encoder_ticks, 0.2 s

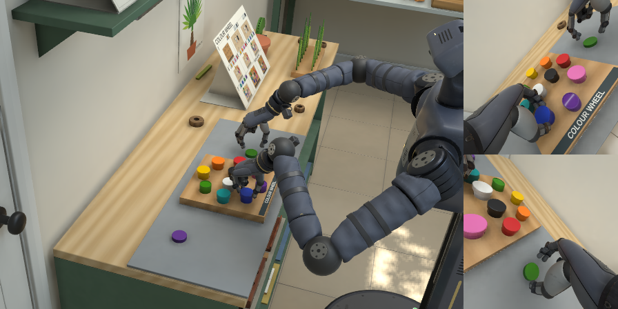R joints 73 47 -82 101 55 -58 41, 597 -169 54, 0 0 -100, 94 33 0, 49, tips 15 15 124, 23 79 125, 6 79 125, -10 41 66, -21 39 59. L joints 47 33 -48 111 39 -84 35, 544 106 67, -1 0 -100, -94 35 1, 33, tips 14 -22 124, 24 -69 125, 6 -71 125, -10 -43 56, -22 -42 51. Torso joints 629. Base. Camera 277 1460 1111, 19 -81 -55, -96 -27 7
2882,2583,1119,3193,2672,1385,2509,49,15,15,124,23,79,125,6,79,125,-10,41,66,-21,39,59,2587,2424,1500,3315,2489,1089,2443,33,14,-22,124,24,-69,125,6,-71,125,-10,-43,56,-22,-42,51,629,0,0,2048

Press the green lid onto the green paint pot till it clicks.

2854,2575,1111,3173,2647,1411,2513,49,15,14,124,23,79,125,6,79,125,-10,41,66,-22,39,59,2571,2426,1489,3303,2475,1116,2441,18,20,-67,104,20,-44,116,5,-47,115,-10,-43,56,-21,-41,51,630,0,0,2048
